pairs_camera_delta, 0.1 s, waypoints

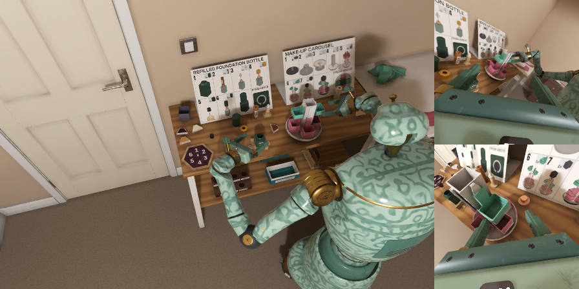R 550 -181 1562, -63 5 78, 54 -69 48, 78. L 161 -21 1343, 71 -55 45, 67 32 -67, 110. Base. Camera 1338, -5 -59 -80

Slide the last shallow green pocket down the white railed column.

R: position x=+3 y=-1 z=-3 rotation rx=+0.1 ry=+0.4 rz=+0.6 grip=-1 | L: position x=+0 y=+0 z=+0 | base forward=+0 left=+0 turn_left=+0.0
